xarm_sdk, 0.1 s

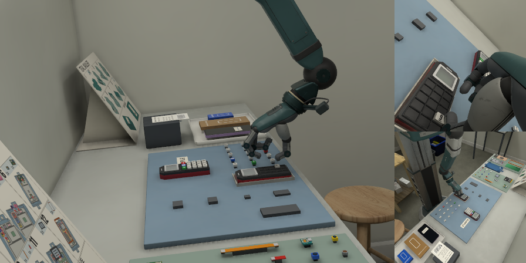R 395 29 849, 11 0 -99, 99 5 11, 20, tips 18 20 111, 18 67 108, 7 43 74. Camera 462 1191 1249, 8 -96 -26, -99 -5 -9
arm.set_servo_cartesian([395.1, 28.9, 848.6, 173.6, 0.3, 92.7])
arm.set_gripper_position(178)
arm.move_thumb(17.6, 20.3, 111.3)
arm.move_index(17.6, 67.5, 107.9)
arm.move_middle(6.6, 43.3, 74.0)

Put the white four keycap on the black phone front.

arm.set_servo_cartesian([403.0, -7.3, 854.5, 173.9, 2.0, 88.5])
arm.set_gripper_position(138)
arm.move_thumb(17.7, 25.6, 107.1)
arm.move_index(17.6, 67.6, 107.9)
arm.move_middle(6.6, 43.3, 74.2)
